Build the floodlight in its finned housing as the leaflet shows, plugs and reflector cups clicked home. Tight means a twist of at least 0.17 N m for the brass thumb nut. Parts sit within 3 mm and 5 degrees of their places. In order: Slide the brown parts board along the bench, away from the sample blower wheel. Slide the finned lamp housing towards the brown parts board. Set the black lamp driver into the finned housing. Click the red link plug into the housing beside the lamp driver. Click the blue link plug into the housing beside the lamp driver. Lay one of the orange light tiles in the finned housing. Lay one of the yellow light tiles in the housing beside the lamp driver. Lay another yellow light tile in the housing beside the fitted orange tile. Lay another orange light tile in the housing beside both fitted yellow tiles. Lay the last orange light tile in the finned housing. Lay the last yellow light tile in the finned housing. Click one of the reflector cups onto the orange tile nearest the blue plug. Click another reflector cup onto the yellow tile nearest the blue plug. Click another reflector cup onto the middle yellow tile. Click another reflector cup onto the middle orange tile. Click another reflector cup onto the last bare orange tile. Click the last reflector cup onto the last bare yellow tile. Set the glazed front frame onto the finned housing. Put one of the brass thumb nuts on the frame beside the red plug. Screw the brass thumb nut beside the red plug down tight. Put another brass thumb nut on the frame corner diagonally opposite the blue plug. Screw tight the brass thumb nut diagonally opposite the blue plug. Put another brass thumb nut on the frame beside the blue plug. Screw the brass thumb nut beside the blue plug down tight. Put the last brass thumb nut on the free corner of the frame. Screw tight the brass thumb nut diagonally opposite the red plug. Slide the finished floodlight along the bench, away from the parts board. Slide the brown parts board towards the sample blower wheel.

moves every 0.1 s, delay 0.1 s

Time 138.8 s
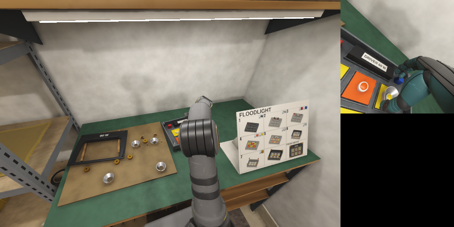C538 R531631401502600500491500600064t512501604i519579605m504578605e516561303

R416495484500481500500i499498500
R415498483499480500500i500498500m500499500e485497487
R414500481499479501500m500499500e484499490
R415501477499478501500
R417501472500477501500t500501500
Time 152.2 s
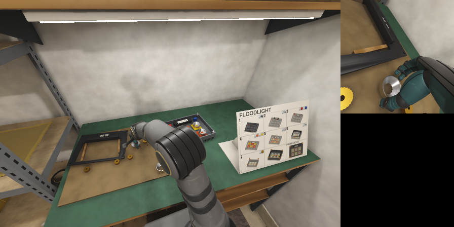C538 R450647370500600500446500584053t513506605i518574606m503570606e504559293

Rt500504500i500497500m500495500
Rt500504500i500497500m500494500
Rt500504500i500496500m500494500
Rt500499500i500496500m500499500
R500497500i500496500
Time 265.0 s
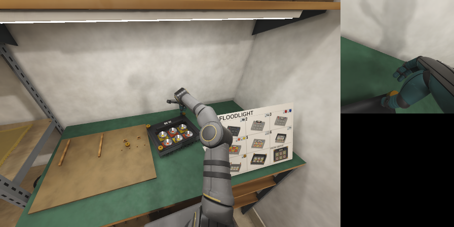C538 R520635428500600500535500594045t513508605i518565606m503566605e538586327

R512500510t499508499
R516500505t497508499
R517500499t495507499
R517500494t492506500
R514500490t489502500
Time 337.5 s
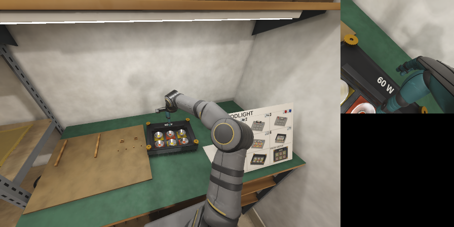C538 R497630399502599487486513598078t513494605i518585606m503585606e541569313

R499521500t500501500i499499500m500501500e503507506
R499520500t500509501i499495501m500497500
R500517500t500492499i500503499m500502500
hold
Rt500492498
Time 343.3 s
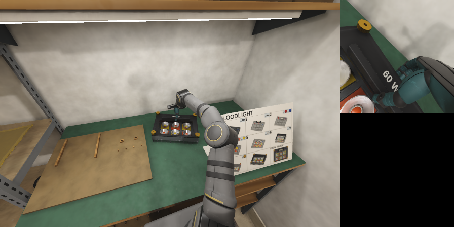C538 R511639419503599488486512598056t528503604i516573605m503570605e542584325

Rt500498500i500501500m500502500
Rt500497500i501501500m500502500
R498493499t494493500i501508500m501510500
R498481500t489493501i502511500m501514500
R486472501501499499500t489495501i501510499m501510500
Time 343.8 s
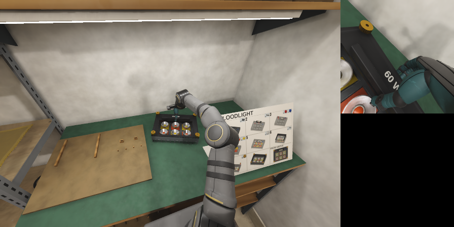C538 R510639418503599488485513598066t527498604i517578605m503576605e542584325

R465470503502497498500t491499501i500501500m500503500
R443476503504494495500m500499500
R426485500505492493500t497502500e455507509
R420492489507490491500t498501500
R421497472508489490500
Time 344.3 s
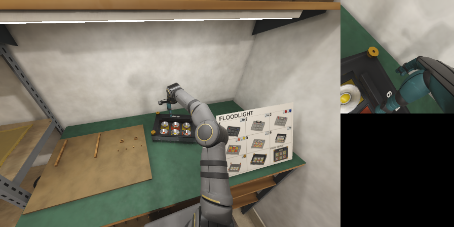C538 R496629419507599491480510598076t514494605i517581607m503584605e532583326

R429498456508488491500
R440500444508489492500
R454505446506491494500
R468512456504494496500e496479482
R482513472502496497500
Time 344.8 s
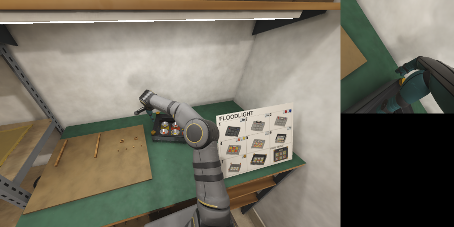C538 R469629404520598504467503594075t513495605i517581607m503584605e523574320

R491510485
hold
hold
hold
hold
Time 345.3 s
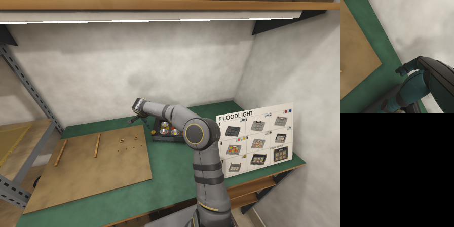C538 R464632397522597506464502593075t513495605i517581607m503584605e522572318

R495504502
R488509503
R480515505
R475520507500501500500
R476526506
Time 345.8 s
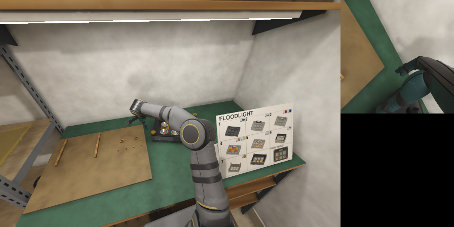C538 R460635398522597506464503593075t513495605i517581607m503584605e520574319

R482529505
R493524502
R504516500500500501500
R511508499
R515503498
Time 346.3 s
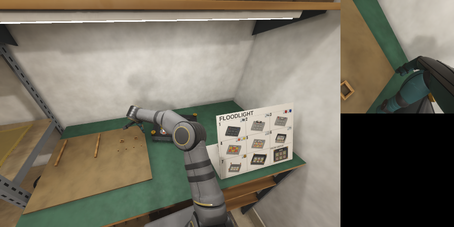C538 R456644399522597505465503594075t513495605i517581607m503584605e515579322

R519501496
R523500495
R527499494e520487493
R531500493
R531500493
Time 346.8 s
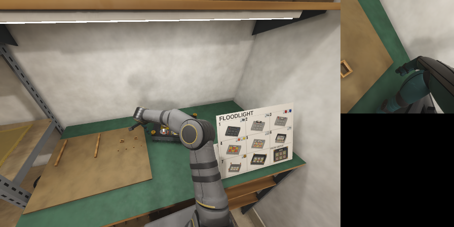C538 R464645397521598506465502594075t513495605i517581607m503584605e520575320

R530500493
R525500494
R523501496t492496499
R518501498t488491498
Rt486487498
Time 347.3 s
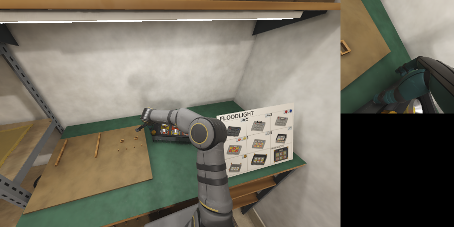C538 R472644395520598506465502594065t528505606i517581607m503584605e527570317

R512502500t481485497
Rt479483496
Rt476483495
Rt474482494
Rt472483494
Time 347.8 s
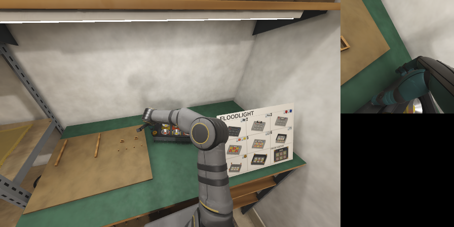C538 R474644395521598505466502594070t528500605i517581607m503584605e528570316

Rt470484493
Rt470485492
Rt468486491
Rt467488491
Rt469489491
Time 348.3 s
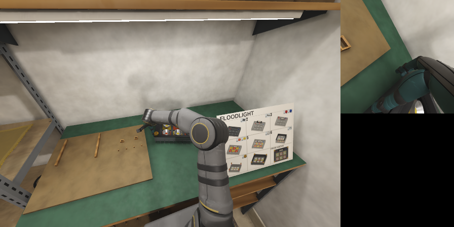C538 R474645394520598505467502594077t521493604i517581607m503584605e528570316

Rt468491491
Rt469493491
hold
Rt471496492
Rt472498492
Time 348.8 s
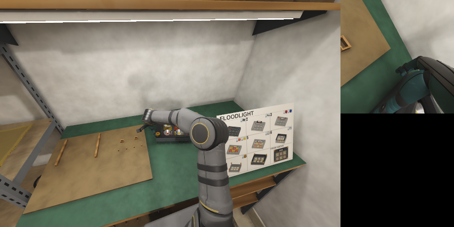C538 R474645394520598505467502594081t514489603i517581607m503584605e528570316

Rt474499492
Rt475501493
Rt477502494
Rt478503494
Rt481504495
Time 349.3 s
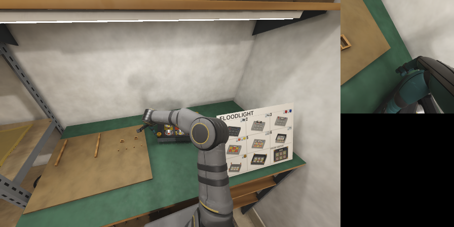C538 R474645394521598505467502594081t509489602i517581607m503584605e527569316

Rt482505496
Rt485505497
Rt487505498
Rt488504498
Rt490504499
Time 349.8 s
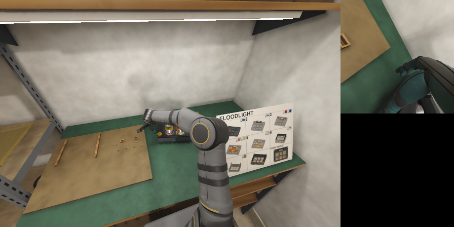C538 R474645394521598505466502594079t507491602i517582606m503584605e527570316

Rt491504499
Rt493504499
R506500500500496500500t494504499
R510500498500493500500t496504500
R515500495500489500500t497503500
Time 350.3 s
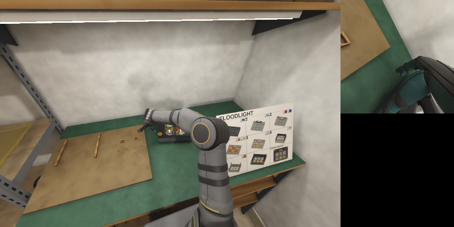C538 R475645394521598505465502593076t508494603i517582606m503584605e528569316

R519501493500486499500t497502500
R520501493500486499500t496499499
R520501494501487499500t493495499
R517502496t492491498
R513503498500494500500t490487498
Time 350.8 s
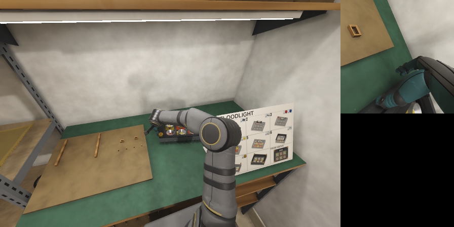C538 R479644392520598509451502587066t522505605i517582606m503584605e534567313

Rt488485497
Rt487484497
Rt486485496
Rt486486496
R507501500t485486496m500501500
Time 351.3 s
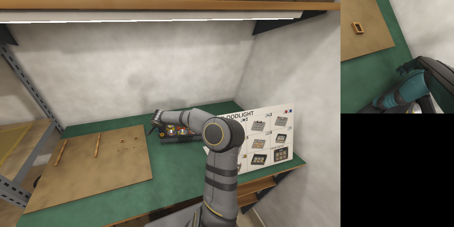C538 R480644391520598509449502586071t525500604i517583606m503584605e535566312

R503500499t484483495i500507498m500506500
R497499498t483484495
R489497496t483485495m500504500
R484495495t483489495
R485487494t485493496e496499500
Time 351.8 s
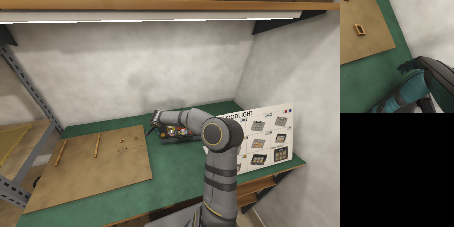C538 R478644390520598510448502586081t516489602i517589604m503590605e534566312

R488479492t489497498e500496495
R485476478500495500500t495501500
R479478460499490501500t502504502
R472484442498484502500t507504503
R468489430498479503500t507503503
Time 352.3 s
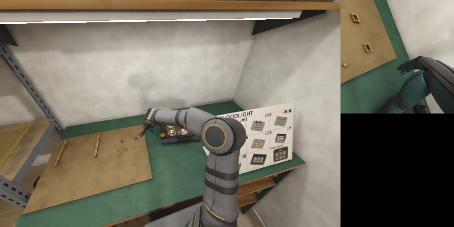C538 R471637382519598511443502582081t506487601i517589604m503590605e533563308

R465494425497475503500t505502502e508484470
R463498423497473503500e511490477
R461499424496470503500e513497490
R458499425495469504500t501500500e513503501
R454499427495467504500e510508514
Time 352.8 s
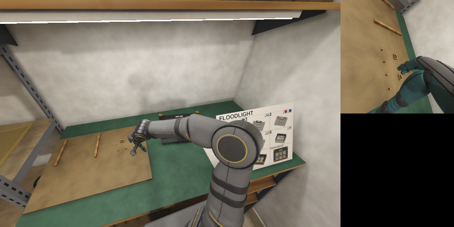C538 R457635353511599512418502558081t512490603i517589604m503590605e535557297

R450499430495467504500e503514525
R446498433495466503500
R443498436494467502500
R439499440494467502500
R436499443494468501500
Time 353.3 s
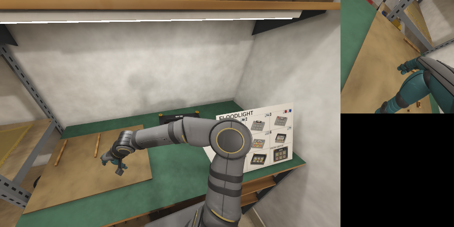C538 R436634327503600509401501517081t513489603i517589604m503590605e535562305

R433500445494470501500
R432501447495472501500
R434502449495475500500e434538520
R437504452496477500500
R449508461497483500500
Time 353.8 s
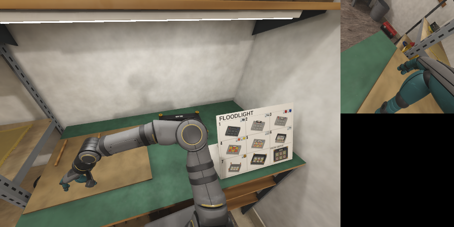C538 R410634305500600502402501478081t513489603i517589604m503590605e515574318

R463513472498488500500
R479511483
R490507492
R497502497500499501500
hold
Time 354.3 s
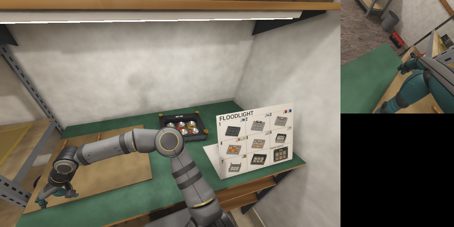C538 R398638296500600500406500465081t513489603i517589604m503590605e499583319

hold
hold
hold
hold
R501499502
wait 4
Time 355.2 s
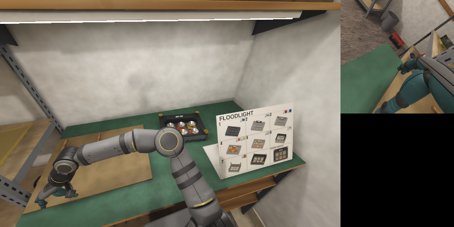C538 R398638296500600500406500465081t513489603i517589604m503590605e499583319

R501507500
R501517500
R501529500
R501535501
R502533504
R503525507
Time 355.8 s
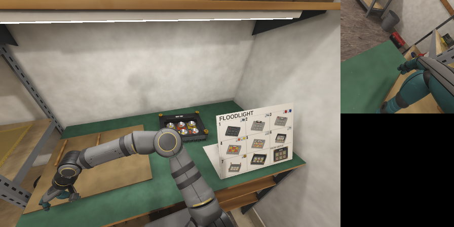C538 R398646296500600500406500465081t513489603i517589604m503590605e498585319

R503515511
R503507515
R504502521
R505501529m499499500
R507501538t496499499e510513512
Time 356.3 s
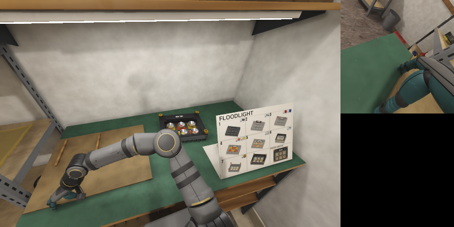C538 R398652300500600500407500464081t516491604i517589604m506592605e498588322

R507500545t493497499m497495501
R508500546t492496498m496493501
R507500542t490495498m496493502
R506500535t490495498m496494502
R505499528t490495497m495494501
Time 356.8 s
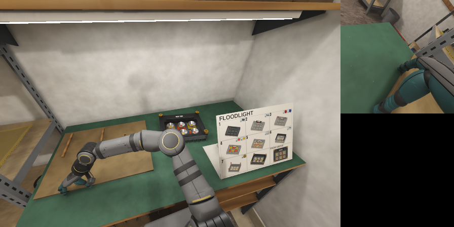C538 R401652313500600499406500465081t517492604i517589604m506592605e502593326

R504499519t490496497m495495501
Rt490495497
Rt491496497
Rt491496497
Rm498497500
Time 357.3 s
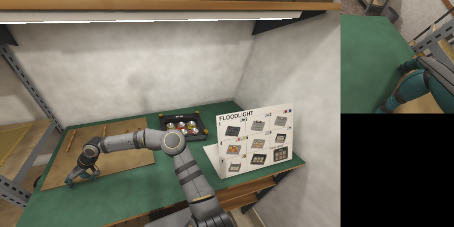C538 R402652319500600499406499465081t513490603i517589604m502589606e503595327

R501499504t492497498
Rm499498500
Rm500499500
Rt495498499m500501500
Rt496499499m501501500
